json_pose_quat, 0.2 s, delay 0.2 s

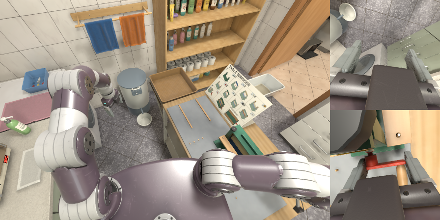R 11 -582 961, 39 10 -91, 22 -98 -1, 77. L 528 189 1130, 1 0 -100, -88 48 -1, 94. Base. Camera 10 -15 1810, 55 -10 -83, -18 -98 0
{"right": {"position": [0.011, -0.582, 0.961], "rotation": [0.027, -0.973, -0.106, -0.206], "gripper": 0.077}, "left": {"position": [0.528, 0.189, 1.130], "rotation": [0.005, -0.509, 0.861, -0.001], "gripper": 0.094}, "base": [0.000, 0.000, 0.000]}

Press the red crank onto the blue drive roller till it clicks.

{"right": {"position": [0.016, -0.581, 0.961], "rotation": [0.026, -0.972, -0.106, -0.206], "gripper": 0.067}, "left": {"position": [0.528, 0.188, 1.130], "rotation": [0.004, -0.508, 0.861, -0.001]}}
